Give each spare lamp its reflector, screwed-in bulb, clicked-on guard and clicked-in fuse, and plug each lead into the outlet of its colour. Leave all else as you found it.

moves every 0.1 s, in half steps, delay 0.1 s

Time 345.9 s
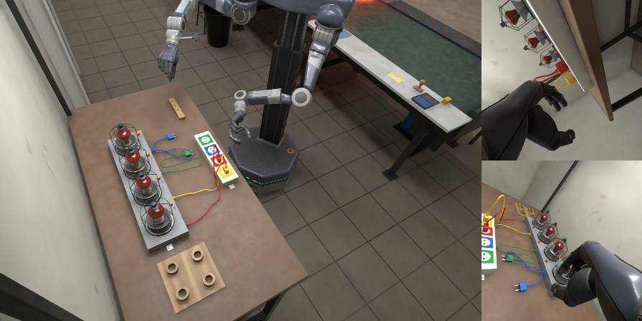C552 R431712535495594466487466407009t515530624i516563625m506544574r490540566l479539559e447665655 L518756487554513417584497555042t515482625i524425625m506425625r490460566l479461560e586725527

B502452547
B502454544
B502456542
B501459540
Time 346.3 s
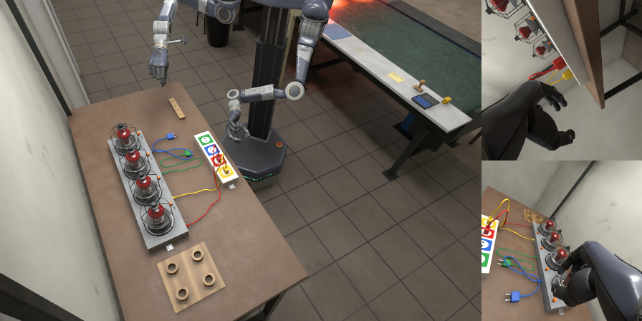C552 R425711526500594466499466406009t515530624i516563625m506544574r490540566l479539559e422665645 L518756489565513425576497565042t515482625i524425625m506425625r490460566l479461560e579725538

B501462538
B501465535
B501467531
B501470528
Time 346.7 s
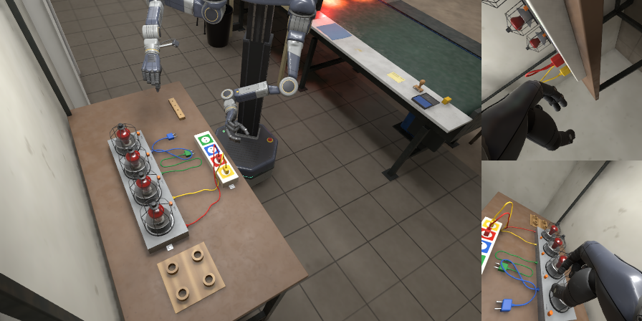C552 R421712516504594466510466407009t515530624i516563625m506544574r490540566l479539559e404665634 L517756490573513433568497573042t515482625i524425625m506425625r490460566l479461560e572725547

B501474526
B501477523
B500480519
B500483516
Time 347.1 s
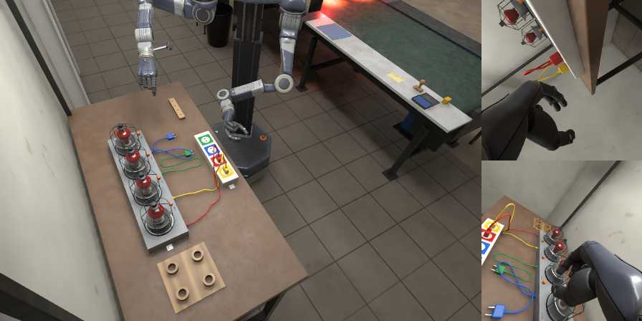C552 R418712508507594466518466408009t515530624i516563625m506544574r490540566l479539559e392665626 L516756491579513440561497579042t515482625i524425625m506425625r490460566l479461560e566725552

B500487513
B500490510
B500493507
hold
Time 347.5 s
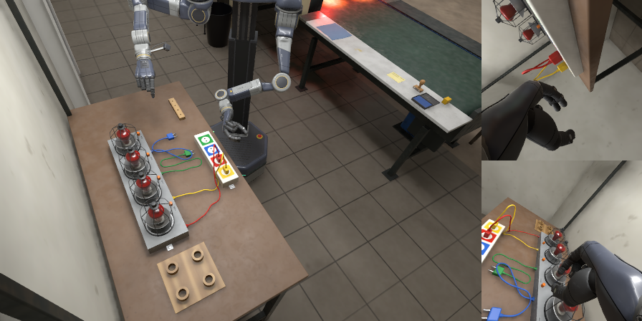C552 R417712505508594467521466409009t515530624i516563625m506544574r490540566l479539559e386665621 L516756492581513442558497581042t515482625i524425625m506425625r490460566l479461560e563725555

hold
hold
hold
hold
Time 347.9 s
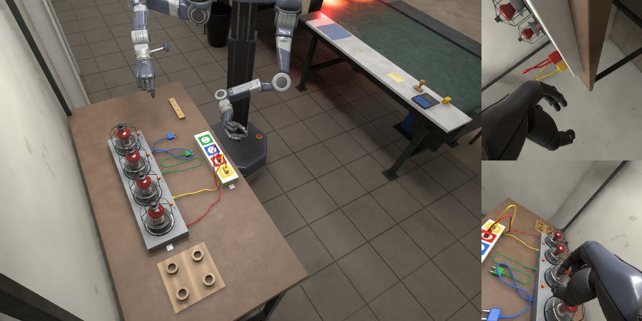C552 R417711505508594467522466409009t515530624i516563625m506544574r490540566l479539559e385665621 L516756492581513443558497581042t515482625i524425625m506425625r490460566l479461560e563725555

hold
Ri500501501
Rt500494502i500508502m500500505
Rt499481503i501521503m499505524
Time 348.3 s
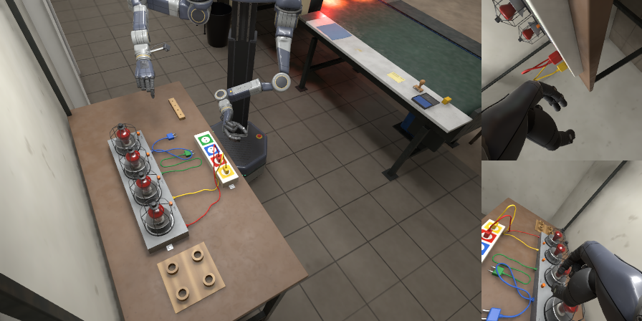C552 R417712505508594467521466409009t515529624i516564626m506544575r490540566l479539559e385665621 L516756492581513443558497581042t515482625i524425625m506425625r490460566l479461560e563725555

Rt500468501i504532500m499529544
Rt500467497i507532496m501553541
Rt501477496m503550523
Ri504510498m500534506
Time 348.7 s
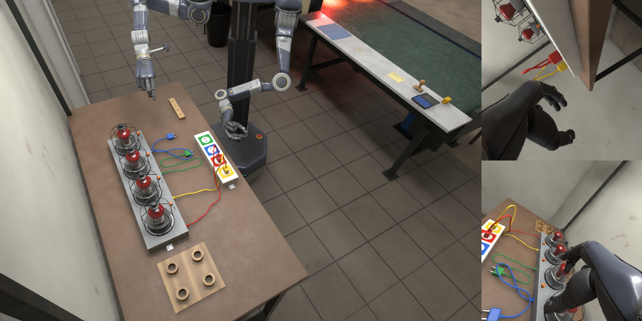C552 R417712505508594467521466409081t515495625i521600626m506582624r490540566l479539559e385665621 L516756492581513443558497581042t515482625i524425625m506425625r490460566l479461560e563725555

Rm500516501
Rm499507500
hold
R504500502t500509501i500495501m500495499 L506496503
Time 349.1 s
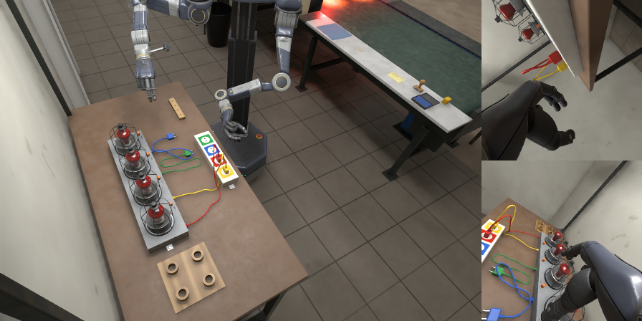C552 R417712505508594467521466409096t515488623i524605625m506606626r490540566l479539559e385665621 L516756492581513443558497581042t515482625i524425625m506425625r490460566l479461560e563725555

R506512503503498500500t500516502i500488501m500488500 L514486506503498506500
R507526502506494500500t500514501m500488500 L525474509504496513500
R510540502508492500500t499511500i500494499m500488500 L545456513506494521500
R513554502510492499500t499510500i500493499m500488500 L562440519511492529500
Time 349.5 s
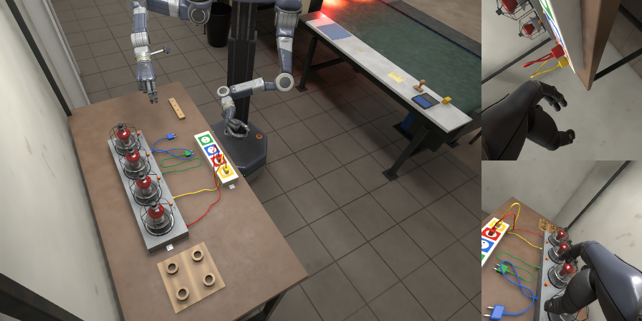C552 R418716505509595470524468408075t516503625i524592626m506594625r490540566l479539559e385667620 L520752493581520445557499582042t515482625i524425625m506425625r490460566l479461560e567725556

R516564499513490499500t500511500i500490500m500488500e499534467 L569434523510490531500
R516572499516488499500t500504500i500490500m500489500e501536463 L570432522509490533500
R516576502516486499500t500502500i500491500m500495500e502536465 L569430520509492533500
R516578502516486499500t500502500i500496500m500497500 L570430522509492533500
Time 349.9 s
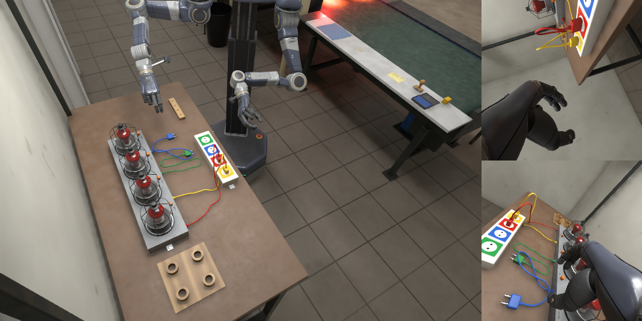C552 R421731505512597481531478408052t515513625i523582626m506579625r490540566l479539559e385674614 L534739498576543452551506586042t515482625i524425625m506425625r490460566l479461560e582727560

R516576499516488502500i500497500 L572430523508492534500e549502528
R517576500516488502500t500503500 L573430522508494534500e546500528
R517576500516488502500t500503499i500497499m500497499 L576434522508494534500e542502532
R516576499516488502500t500500499i500499500m500499500 L577440521506494536500e537504536
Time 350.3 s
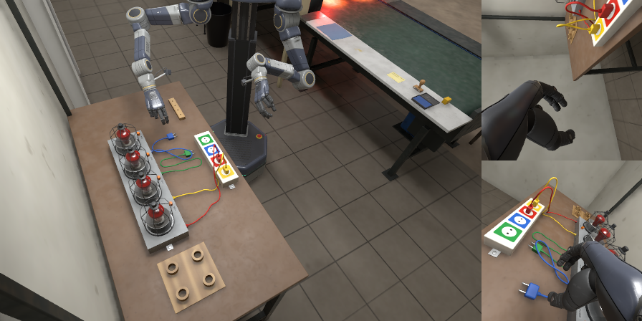C552 R424749505514599494541489409047t515516625i523577626m506578625r490540566l479539559e386683606 L549724502564565459544513589042t515482625i524425625m506425625r490460566l479461560e593727567

R514574500514488500500t500500499 L583448518506496536500
R514572500513490502500i500501500 L587458517506496536500
R510570502508494503500t500500501e516532471 L590466514505496534500
R506564503t500500501e516532479 L593474511505496534500
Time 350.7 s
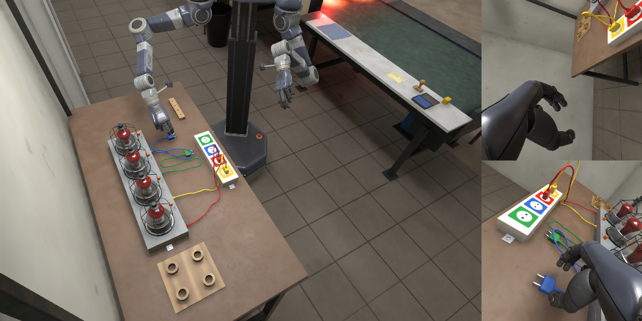C552 R427766506513599506548499412046t515516624i523577625m506577625r490540566l479539559e390691597 L567714506545582464537520591042t515482625i524425625m506425625r490460566l479461560e601729578

R501550501e514530489 L599484511503498535500
R501534501500500500500 L603492510503500535500
R501520501 L604496509502500537500
R500508500 L605498506502500537500
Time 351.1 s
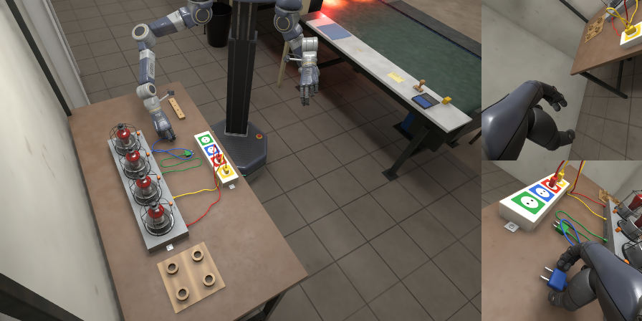C552 R427776506513599507549500413046t515516625i523577625m506577625r490540566l479539559e393698595 L588712508522592467529526592042t515482625i524425625m506425625r490460566l479461560e605731591

L603498507500500535500
L595498507498500532500
L572500506498502524500
R500498503 L545500504501502516500e517490506
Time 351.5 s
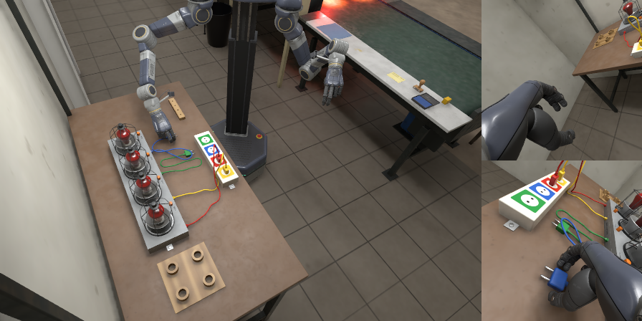C552 R427777506512599507549500413046t515516625i523577625m506577625r490540566l479539559e393698595 L609711509497594466522533592042t515482625i524425625m506425625r490460566l479461560e607731597

L520498503501500507500e513494505
hold
L499500501
hold
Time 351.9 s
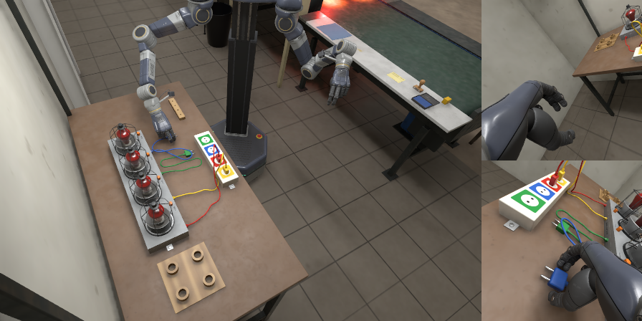C552 R427777506512599507549500413046t515516625i523577625m506577625r490540566l479539559e393698595 L613711509492594467521534592042t515482625i524425625m506425625r490460566l479461560e609730598

hold
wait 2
L497500503
hold
hold
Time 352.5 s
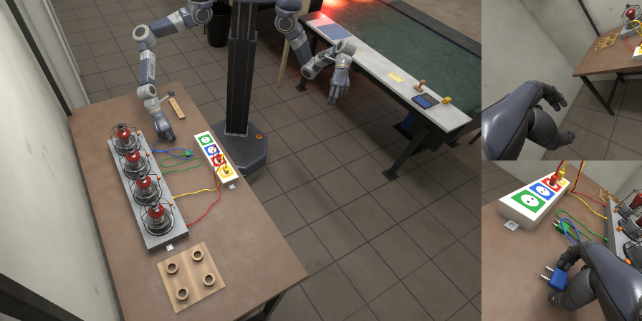C552 R427777506512599507549500413046t515516625i523577625m506577625r490540566l479539559e393698595 L613712509493594467521534592042t515482625i524425625m506425625r490460566l479461560e609730598

Rt500501500m500499500
R501500501t500506500i500495500m500495500
Rm500495500
R501500501t500505500i500495500m500495500
Rt500505500i500495500m500495500
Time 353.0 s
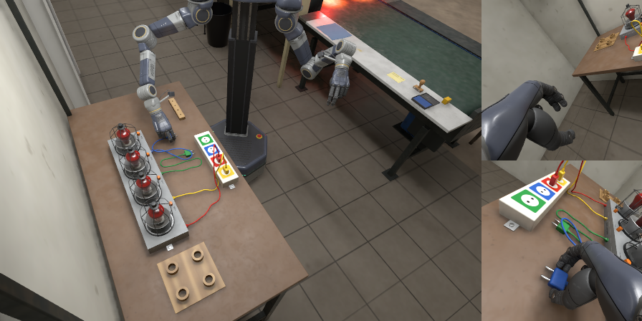C552 R428777506512599507549500413036t515521625i523573625m506572625r490540566l479539559e393699595 L612712509493594467521534592042t515482625i524425625m506425625r490460566l479461560e609730598

Rt500505500i500495500m500495500
Rt500500499i500498500m500498500
Rt501511497i500496499m500496498r500500499l500500499
Rt502523493i499491497m500491496r500500497l500500497
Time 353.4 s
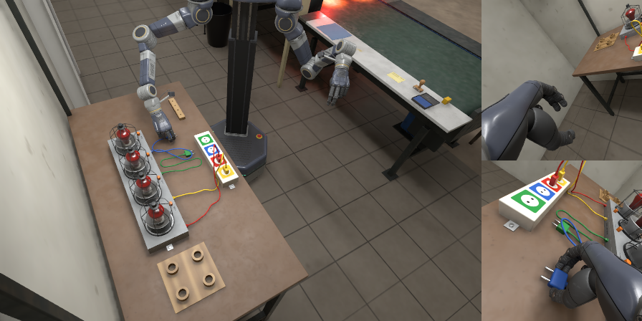C552 R428777505512599507549500413033t515522625i524570626m506569626r490540566l479539559e393699595 L613712509493594467521534592042t515482625i524425625m506425625r490460566l479461560e609730598

Rt503530490i498487496m500487495
Rt502528491r500500497l501501497
Rr500500497
Rr500500497l501501498
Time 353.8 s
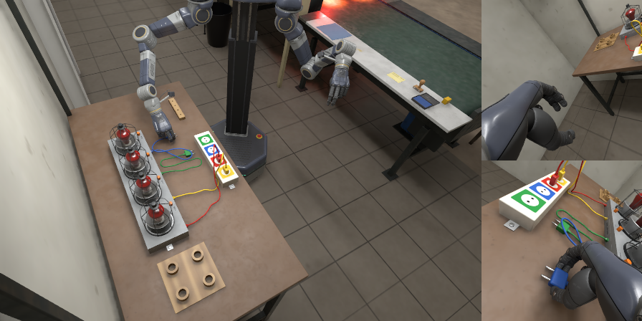C552 R428777506512599507549500413029t515525624i523569625m507569625r490540562l479540556e393699595 L612712509493594467521534592042t515482625i524425625m506425625r490460566l479461560e609730598

Rr500500497l500500498
hold
Rt503527491r500501497l500500498
hold
hold
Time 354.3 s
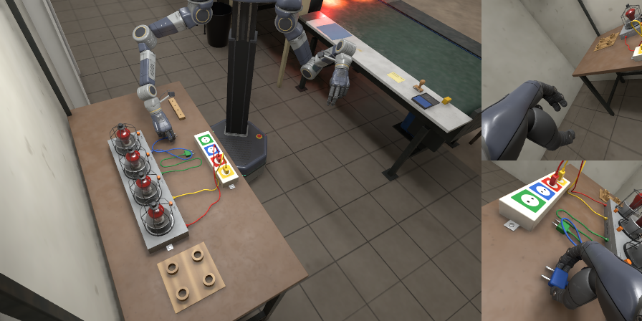C552 R428777506512599507549500413029t515525624i523569625m507569625r490540559l479540553e393699595 L612712509493594467521534592042t515482625i524425625m506425625r490460566l479461560e609730598

Rm499486495r499501499l500501499
hold
R499498501
Rr500501499l500500499
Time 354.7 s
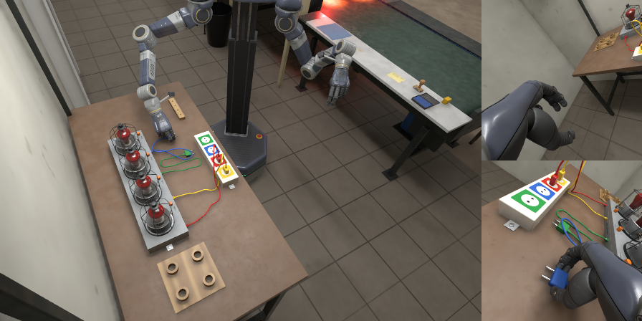C552 R428777506512599507549500413029t515525624i523569625m506569625r490542557l478542552e393699595 L612712509493594467521534592042t515482625i524425625m506425625r490460566l479461560e609730598

hold
hold
R500494503
R500484503
R501448501
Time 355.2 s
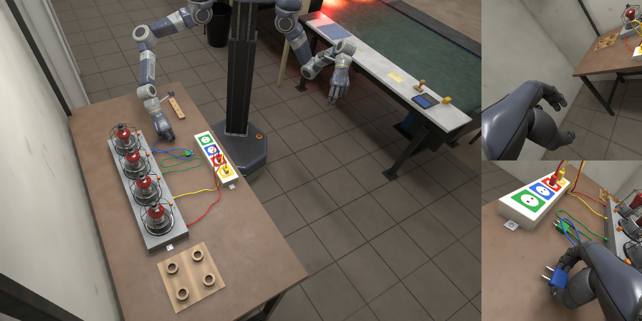C552 R427777506512599507549500413029t515525624i523569625m506569625r490542556l478541551e393698595 L612712509493594467521534592042t515482625i524425625m506425625r490460566l479461560e609730598

R506418500498500504500e479442501
R521420499492500515500e479424490
R537444498487500527500e486418477
R544470497484500529500e497418462
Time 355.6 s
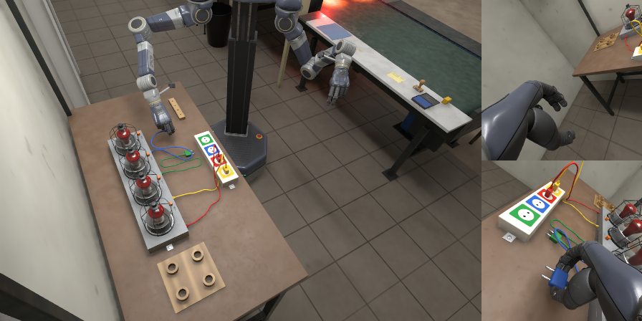C552 R429763505507600504548500413029t515525624i523569625m506569625r490542556l478541551e389687595 L612712509493594467521534592042t515482625i524425625m506425625r490460566l479461560e609730598

R545486496484500526500e507440455
R547494497485498525500e511486465
R544498497484498526500e510528479
R543498496484500529500e515554481
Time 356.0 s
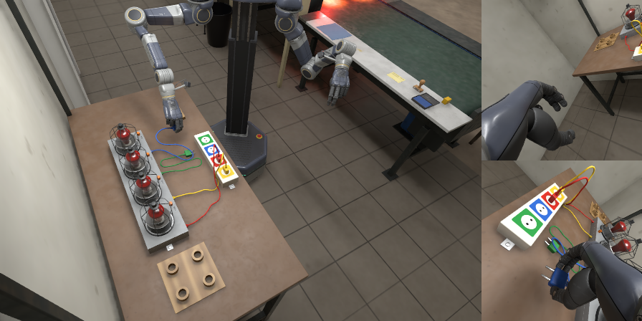C552 R438759504486599493549501413029t515525624i523569625m506569625r490542556l478541551e390675587 L613712509493594467521534592042t515482625i524425625m506425625r490460566l479461560e609730598

R544496494481502532500e522562474
R547494494481502532500e528556465
R548496493481500532500e535548456
R545498493481500532500e542542449
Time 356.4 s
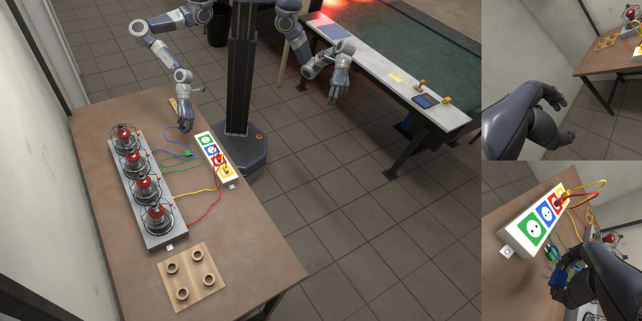C552 R447758502464591480549500413029t515525624i523569625m506569625r490542556l478541551e394687582 L612712509493594467521534592042t515482625i524425625m506425625r490460566l479461560e609730598

R547498494481500532500e547534445
R547498494482498533500
R545498496482500533500
R545498496481500532500
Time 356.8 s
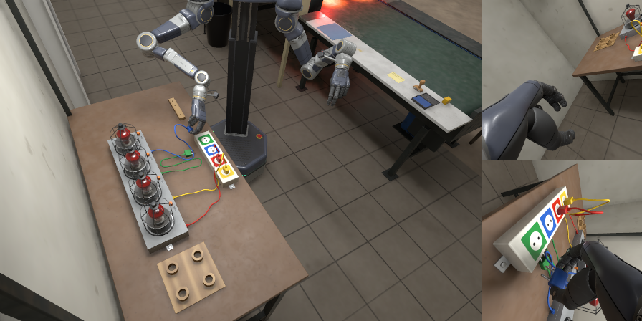C552 R457757500443576468549500413029t515525624i523569625m506569625r490542556l478541551e404695570 L613712509493594467521534592042t515482625i524425625m506425625r490460566l479461560e609730598

R545500496481500532500
R545500496482500533500t501527491i499486496r500501500
R545500496484500532500e578516451
R544502494482500531500
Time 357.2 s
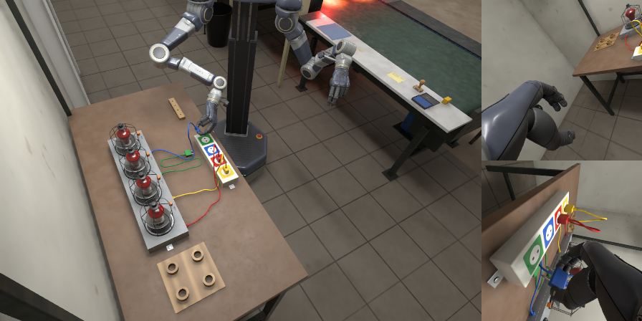C552 R467756498427554459549500413029t515525624i523569625m506569625r490543556l478541551e419701559 L613712509493594467521534592042t515482625i524425625m506425625r490460566l479461560e609730598

R543502490481500532500
R543506479482500531500
R542514463485498528500
R535518450487498524500
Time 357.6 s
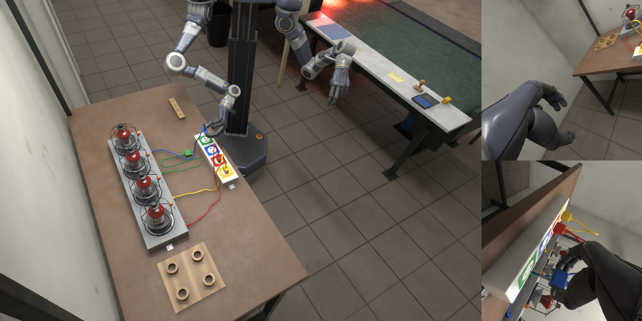C552 R476756494416529454548500413029t515525624i523569625m506569625r490543556l478541551e437705551 L613712509493594467521534592042t515482625i524425625m506425625r490460566l479461560e609730598

R528520446491500517500
R520516454495500510500
R509510472
R502506490
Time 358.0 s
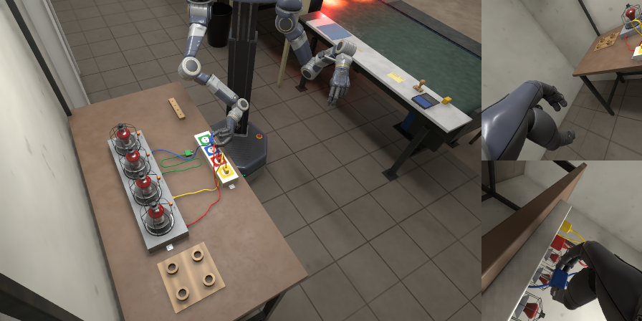C552 R483760483413514452548500412029t515525624i523569625m506569625r490543556l478541551e452708549 L613712509493594467521534592042t515482625i524425625m506425625r490460566l479461560e609730598

R499502499
hold
hold
hold
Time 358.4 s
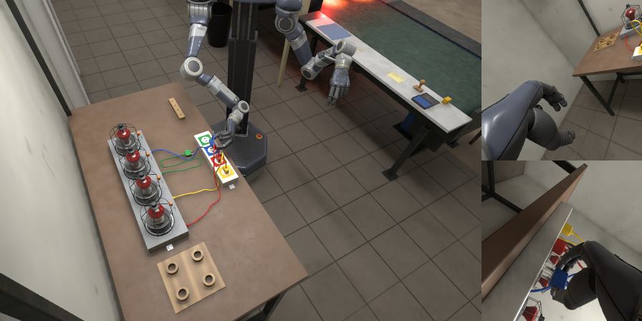C552 R484761481413514452549500413029t515525624i523569625m506569625r490543556l478541551e454708549 L613712509493594467521534592042t515482625i524425625m506425625r490460566l479461560e609730598

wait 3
R497498503t503527492
hold
hold
R497500500500498500500
R494502500503498500500e497492497
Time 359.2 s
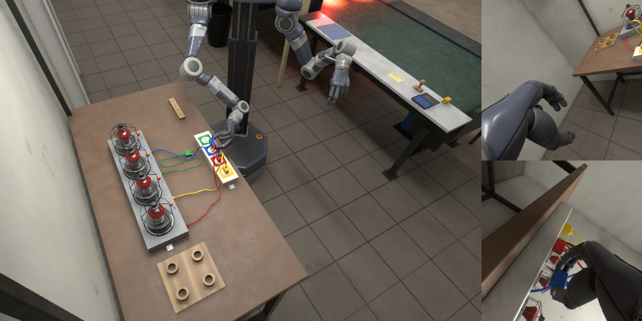C552 R484761481414514452549500413029t515525624i523569625m506569625r490543556l478541551e453708549 L613712509493594467521534592042t515482625i524425625m506425625r490460566l479461560e609730598

R494502500504498502500
R496502501504498502500
R496502501503498500500
R499504501
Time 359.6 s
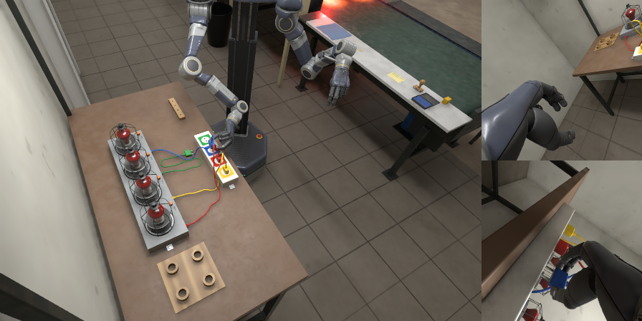C552 R483761481414515451550503414029t515525624i523569625m506569625r490543556l478541551e452707549 L613712509493594467521534592042t515482625i524425625m506425625r490460566l479461560e609730598

R499508501
R499514501
R500516503
R498518504
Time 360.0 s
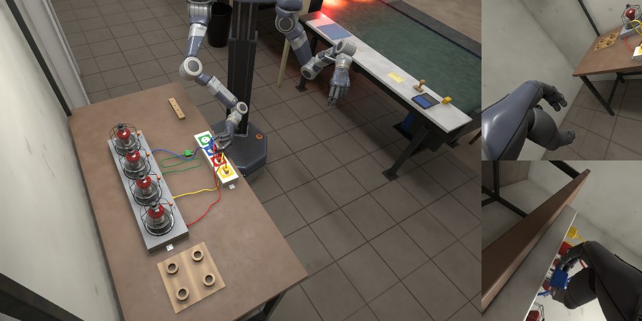C552 R483764481414515450551503414029t514525624i523569625m506569625r490543556l478541551e453708549 L613712509493594467521534592042t515482625i524425625m506425625r490460566l479461560e609730598

R497520503
R496522504
Rt506527491
hold
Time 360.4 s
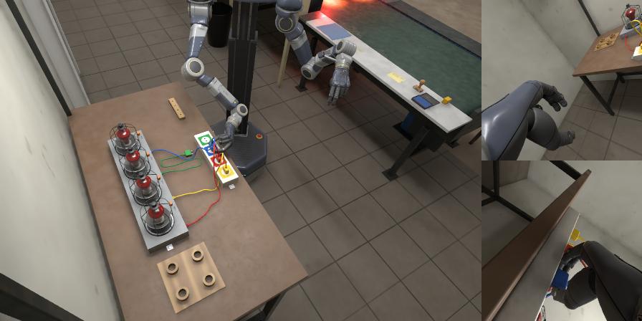C552 R483766481414514450551503414029t513525624i523569625m506569625r490543556l478541551e455710550 L613712510493594467521534592042t515482625i524425625m506425625r490460566l479461560e609730598

R497510503
hold
hold
R497504503501500499500t505521494i500490498m500489496
R499500501500500500500t502507499i500497500m500496499
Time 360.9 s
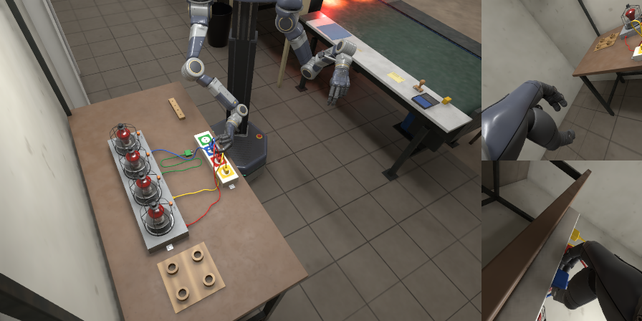C552 R483766481414514450550503414029t513525624i523569625m506569625r490543556l478541551e455710550 L613712510493594467521534592042t515482625i524425625m506425625r490460566l479461560e609730598

R499500501t500499500i500501500m500501500
R499498501t500498500i499502500m500502500
R497492503t500498500i500504500m500504500
R497482503t500497500i500504500m500504500
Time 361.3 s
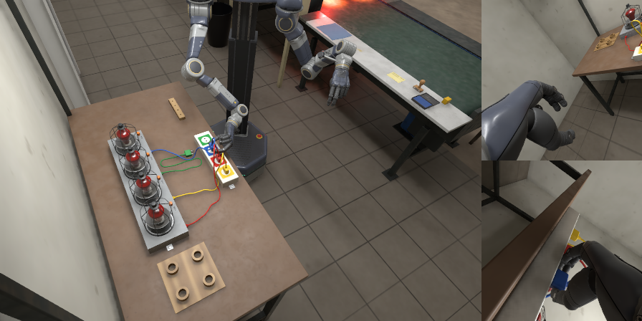C552 R483766481414514450550503414034t513522624i523571625m506571625r490543556l478541551e455710550 L613712509493594467521534592042t515482625i524425625m506425625r490460566l479461560e609730598

R499472501t501496500i500504500m500504500r500498503l500500503
R497464503i500502500r500497504l500499503
R493464510r500498506l501498506e482480490
R488472517t501500500i501500500l500499504
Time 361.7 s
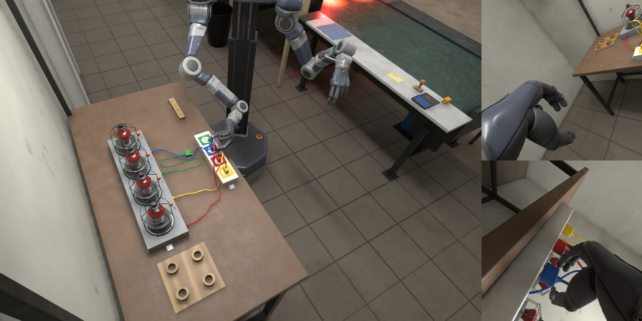C552 R483760481414514450551503414042t514518624i523575625m506575625r490541559l478541554e452708549 L613712509493594467521534592042t515482625i524425625m506425625r490460566l479461560e609730598

R485490517
R487508518r500500502l500500502
R491518514r500500502
R494522511r500500502
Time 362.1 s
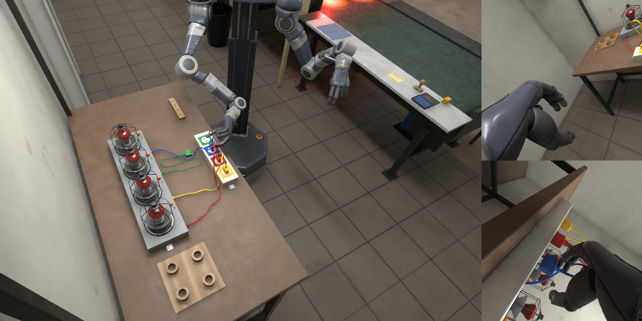C552 R481758484414514450551502414042t515518624i523576625m506575625r490540564l478540558e448706549 L613712509493594467521534592042t515482625i524425625m506425625r490460566l479461560e609730598

R494530511i501499500r500500502l501500501
R494534511
R494536511i504496500
R493540510i506495500m501499500
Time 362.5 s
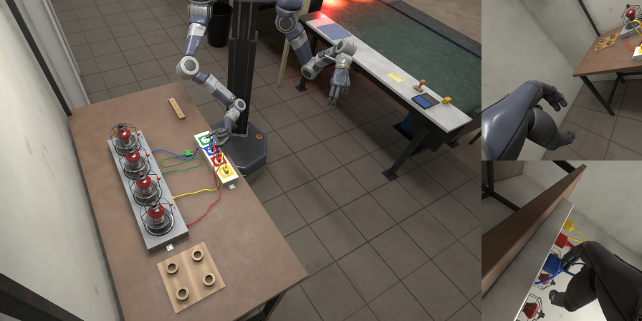C552 R480760485414512450551500414044t515518624i519579625m506576625r490540566l479540559e449708550 L613712510493594467521534592042t515482625i524425625m506425625r490460566l479461560e609730598

R493542510i507493500m501498500l500499501
R494544511i508492500
R494544511i509491500m502497499
R493538510i510491500
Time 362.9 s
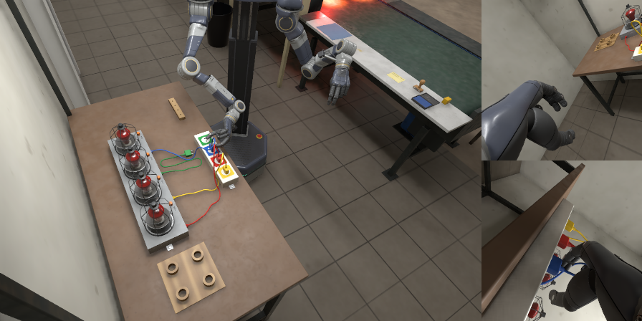C552 R480762485415511449551497414045t515518624i517579625m506577626r490540566l479539560e450710551 L613712510492594467521534592042t515482625i524425625m506425625r490460566l479461560e609730598

Ri510490500m502497499
Ri510489499m501496499
Rt500498500i509491499m501498499
R493530507i510491499
R496522507i511490499
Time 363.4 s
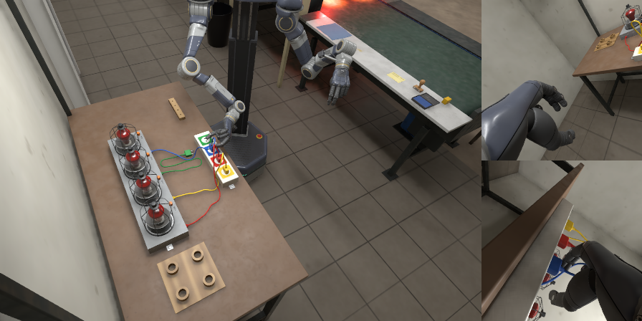C552 R480762485415511449551496414045t515518624i518579625m506576625r490540566l479539560e450710551 L613712510492594467521534592042t515482625i524425625m506425625r490460566l479461560e609730598

R497510506m501499499
R504498507m501499500e500486492
R536494526i509489499m500501500
R567492550511500497500i507490499
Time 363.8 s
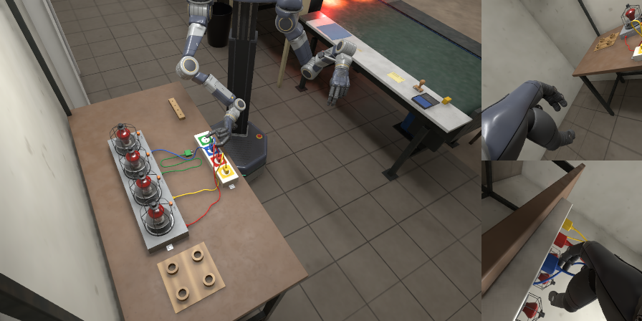C552 R481759485414513450550499414044t515517624i526576625m507576625r490540566l479539560e449708550 L613712509493594467521534592042t515482625i524425625m506425625r490460566l479461560e609730598

R552486564515500486500
R512468560518504475500i498506501m499501501
R482466553519504471500i495509501e439486503
R468470544519504468500i495508501e429486509
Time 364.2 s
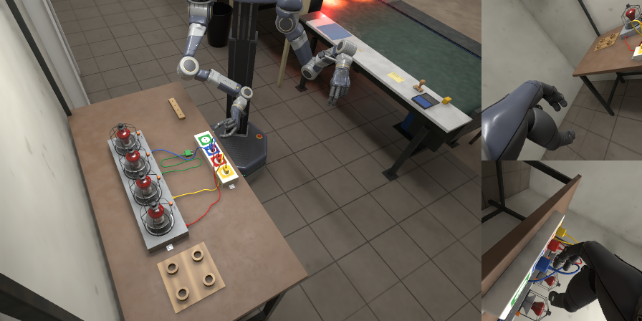C552 R489756498417529453550502413043t515516624i529571625m507577625r490540566l479539560e449708550 L613712509492594467521534592042t515482625i524425625m506425625r490460566l479461560e609730598

R461474534518504467500i496504500e423490518
R457478527516504468500e421490525
R454484519516504468500
R449486510518504467500i499500500
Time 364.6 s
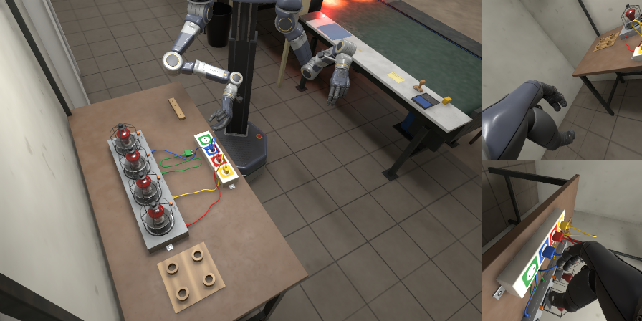C552 R481752505426555461548502412046t515516624i524577625m506578626r490540566l479539560e432705553 L613712509493594467521534592042t515482625i524425625m506425625r490460566l479461560e609730598

R443492501518504467500
R439496494516504468500
R438498490516504468500e429486559
R438500487515504466500e435480559
